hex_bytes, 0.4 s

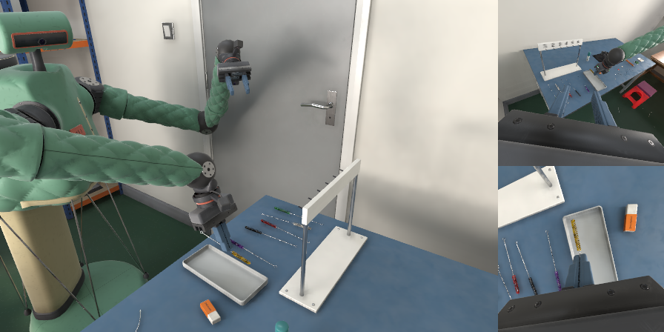R -71 551 693, 29 94 -17, -66 7 -75, 0. L -37 254 1114, 20 47 -86, -97 2 -22, 41. Camera 636, -1 43 90, 100 2 0

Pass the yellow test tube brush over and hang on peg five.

7AC63965795654E979FFF72094EB918B1B4197AAF4
